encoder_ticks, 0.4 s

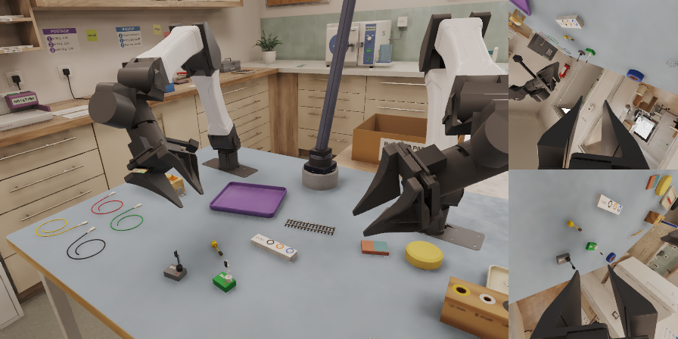R joints 22 21 86 46 55 2, 415 -48 130, 13 68 -72, -53 66 53, 48. L joints -24 -25 139 26 28 -25, 331 263 144, 63 -69 -36, 60 72 -35, 36. Camera 755 422 424, -69 -61 -40, -64 76 -6
2300,2285,3026,2569,2669,2068,48,1779,1761,3631,2346,2363,1767,36

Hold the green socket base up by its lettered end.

2384,2387,2867,2662,2745,1844,48,1810,1775,3613,2346,2368,1756,36
